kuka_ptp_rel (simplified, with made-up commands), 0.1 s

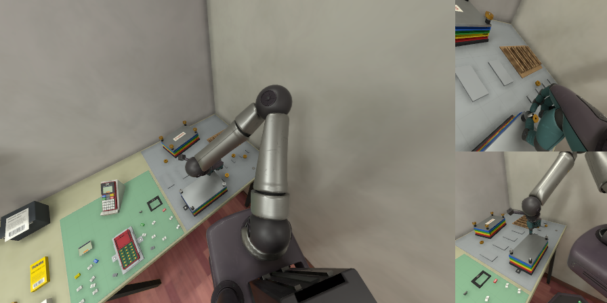R joints 20 55 60 125 82 -78 -35, 427 90 938, 0 -2 -100, 71 -70 1, 5, tips 18 32 107, 18 59 108, 6 44 68, -10 42 60, -21 41 54. Torso joints 760. Base. Camera 13 133 1638, 58 -17 -80, -28 -96 0

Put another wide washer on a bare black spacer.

GRIP(1.3)
